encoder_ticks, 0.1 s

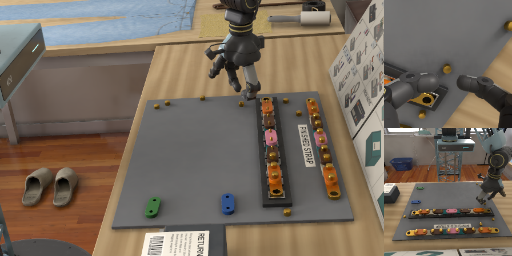R joints 8 52 34 102 -38 39 -70, 687 213 805, -4 6 -100, -44 89 7, 24, tips 0 -25 158, 30 122 159, 0 22 160, -30 123 159. Torso joints 496. Camera 714 -1305 1512, -10 88 -47, 99 6 -9
2139,2639,2439,3213,1620,2491,1252,24,0,-25,158,30,122,159,0,22,160,-30,123,159,496

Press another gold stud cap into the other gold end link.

2139,2639,2439,3213,1620,2489,1252,23,0,-25,158,30,126,156,0,22,160,-30,124,157,496
